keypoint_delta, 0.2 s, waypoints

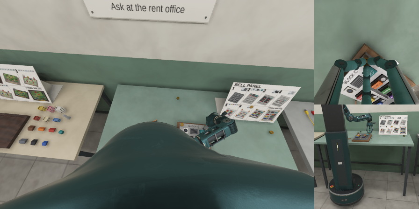R 359 792 244, 1 100 0, 6 0 -100, 10, tips 0 -11 149, 10 6 150, -15 9 151. Base. Head -7 62. Camera 1707, 0 88 47, 100 0 0

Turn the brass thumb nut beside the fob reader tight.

R497502499497500513499500487t500485503i512507502m494504501 B500500500
